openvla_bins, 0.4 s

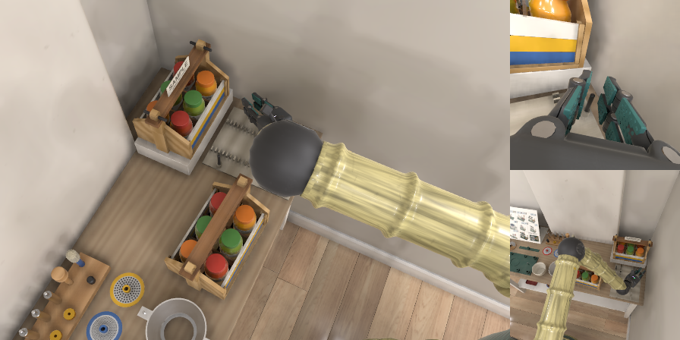R -6 -183 1356, -51 -54 66, 84 -47 27, 22. Camera 2003, 4 -43 -90

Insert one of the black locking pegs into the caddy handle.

128 128 128 128 128 128 1
